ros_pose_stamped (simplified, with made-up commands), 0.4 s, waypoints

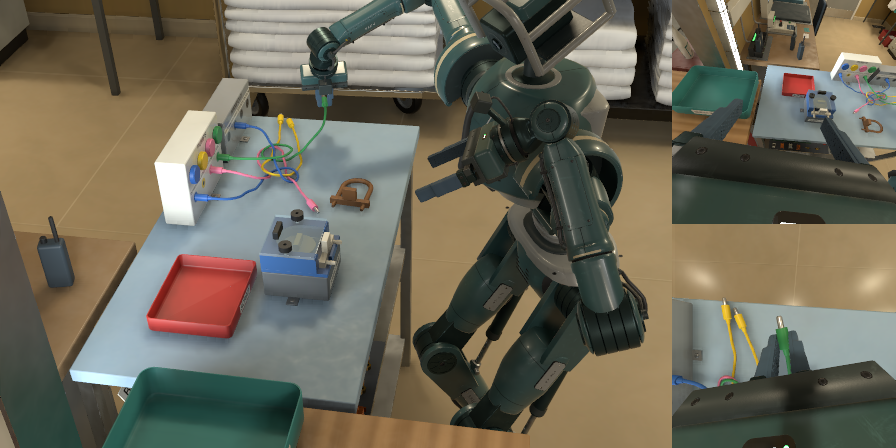R 299 -587 94, -6 -38 -92, -99 15 1, 14. L 315 252 402, 78 -35 -51, -47 -88 -12, 110. Base. Camera 718 1364 1189, -17 -78 -60, -97 25 -4
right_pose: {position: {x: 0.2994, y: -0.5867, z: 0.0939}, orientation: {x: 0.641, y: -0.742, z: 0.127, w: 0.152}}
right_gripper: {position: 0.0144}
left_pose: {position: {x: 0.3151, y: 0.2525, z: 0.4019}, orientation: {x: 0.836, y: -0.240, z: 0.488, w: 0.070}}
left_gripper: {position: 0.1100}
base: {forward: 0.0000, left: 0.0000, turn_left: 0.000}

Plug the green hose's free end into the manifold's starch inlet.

right_pose: {position: {x: 0.3600, y: -0.5971, z: 0.0951}, orientation: {x: 0.843, y: -0.497, z: 0.179, w: 0.106}}
right_gripper: {position: 0.0004}
left_pose: {position: {x: 0.3151, y: 0.2524, z: 0.4019}, orientation: {x: 0.836, y: -0.240, z: 0.488, w: 0.070}}
base: {forward: 0.0002, left: 0.0000, turn_left: 0.000}
